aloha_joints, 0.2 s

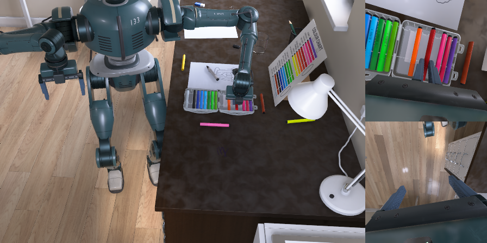R joints 114 52 -88 108 -69 105 -120, 400 -221 1064, -1 -1 -100, 0 100 -1, 110. L joints 74 86 -98 108 84 -92 7, 262 469 781, -41 11 -90, 27 96 0, 12. Torso joints 329. Base. Camera 1496 -50 1937, -70 16 -70, 21 98 1
[1.286, 1.502, -1.717, 1.879, 1.473, -1.609, 0.126, 0.11, 1.986, 0.899, -1.531, 1.888, -1.199, 1.840, -2.098, 1.00, 0.329, 0.000, 0.000, 0.000]

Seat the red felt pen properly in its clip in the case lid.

[1.287, 1.502, -1.717, 1.879, 1.474, -1.609, 0.126, 0.24, 1.986, 0.899, -1.531, 1.888, -1.199, 1.840, -2.098, 1.00, 0.329, 0.000, 0.000, 0.000]
